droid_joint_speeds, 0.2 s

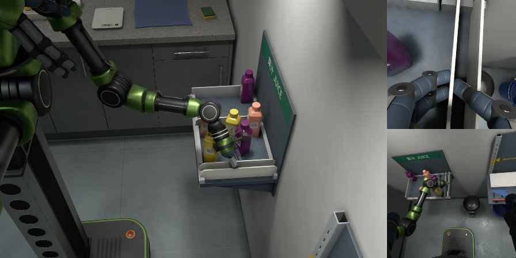R joints 89 91 139 -26 73 -24, 218 -250 1704, 63 20 -75, 11 -98 -17, 126, tips 0 -75 146, 12 74 147, -12 74 147. L joints -17 16 74 37 -60 87, 637 5 975, 44 -1 -90, -1 -100 0, 0, tips 0 8 144, 12 -7 146, -12 -7 146. Torso joints 823. Base. Camera 400 -858 2090, 6 68 -73, 100 -9 0

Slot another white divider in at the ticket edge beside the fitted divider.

[0.01, 0.00, 0.00, 0.00, 0.00, 0.00, 0.00, 0.000, 0.000, 0.000, 0.000, 0.000, 0.000, 0.000, 0.000, 0.000, 0.00, 0.00, 0.00, 0.00, 0.00, 0.00, 1.00, 0.000, 0.000, 0.000, 0.000, 0.000, 0.000, 0.000, 0.000, 0.000, 0.000, 0.000, 0.000, 0.00]
